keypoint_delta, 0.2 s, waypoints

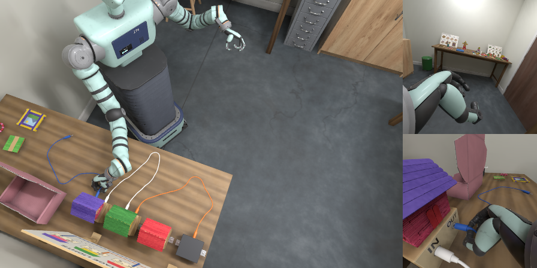R -464 1178 199, -18 72 -67, -93 10 36, 0, tips 12 32 87, 16 44 91, 5 38 55. L 169 1009 866, -5 53 -85, -100 -1 5, 17, tips 14 -19 90, 14 -60 92, 5 -37 63. Base. Camera 1210, 0 92 38, 100 0 0

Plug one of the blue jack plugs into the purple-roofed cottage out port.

R498499496502501500502501500t504510496i503486490m500500499 L498499497497501501506501501t500501501i500500500m500500501 B500499500
